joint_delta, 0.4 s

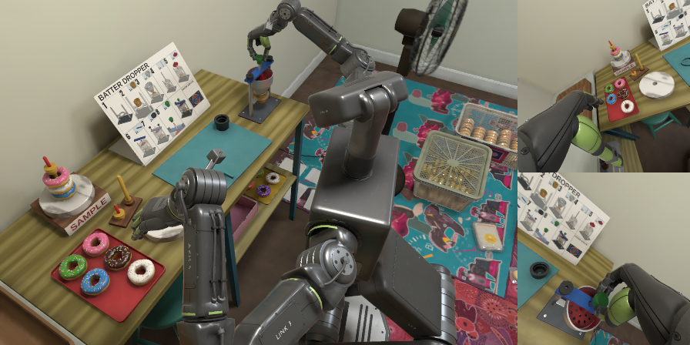R joints 81 86 -50 83 81 -83 9, 448 -573 1038, 2 2 -100, 97 -22 1, 20, tips 13 23 124, 24 57 125, 5 60 125, -10 43 56, -22 42 51. L joints 125 66 -76 123 96 -100 58, 373 256 1115, 0 0 -100, -100 0 0, 96, tips 15 12 123, 21 -106 124, 4 -106 125, -13 -107 122, -28 -104 102. Torso joints 319. Base. Camera 51 626 1791, 22 -64 -74, -95 -30 -1

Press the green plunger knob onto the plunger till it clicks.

R482508487503508522500485t506541482i495480490m500480490r500500500l500500500 L500496499497499500501500 B500500500
